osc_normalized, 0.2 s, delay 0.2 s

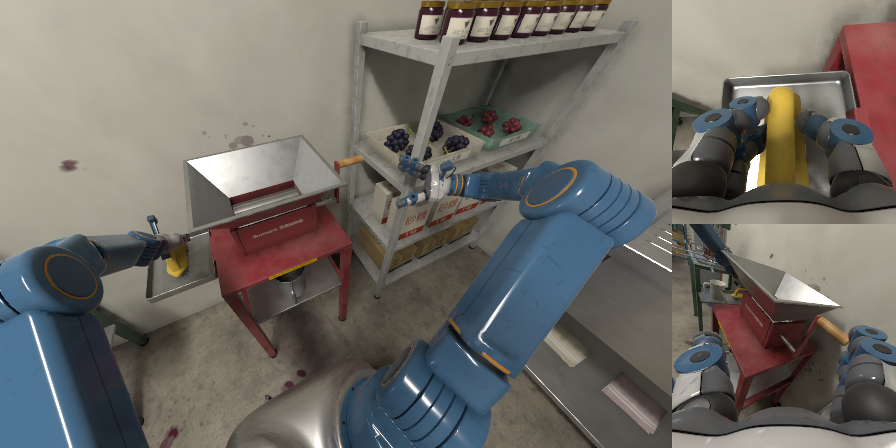R 432 -449 985, 62 78 -7, 76 -58 31, 115, tips 0 -72 116, 15 70 117, -15 70 117. L 727 237 775, 72 0 -69, 0 -100 -1, 22, tips 0 23 114, 17 -22 117, -17 -22 117. Camera 52 -37 1360, 62 -32 -72, -46 -89 0

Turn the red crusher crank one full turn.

[0.000, 0.000, 0.000, 0.000, 0.000, 0.000, -1.00, 0.000, 0.000, 0.000, 0.000, 0.000, 0.000, 0.000, 0.000, 0.000, 0.000, 0.000, 0.000, 0.000, 0.000, 0.000, 0.15, 0.000, -0.009, 0.003, 0.003, 0.011, 0.000, 0.003, 0.010, 0.005]
